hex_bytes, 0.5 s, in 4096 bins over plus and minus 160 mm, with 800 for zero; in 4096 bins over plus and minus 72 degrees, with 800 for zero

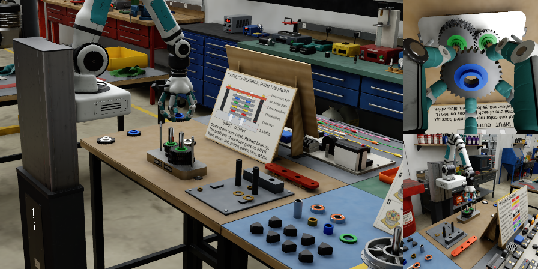R -77 619 2163, 0 100 1, 36 0 93, 72, tips 0 -44 146, 43 -14 146, 26 36 146, -25 35 146, -41 -13 146. Base. Camera 817, 0 31 95, 100 -2 0

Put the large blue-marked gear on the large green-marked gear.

71370998A7F07FF801A33800800800800800800800800800800800800800800800800800800
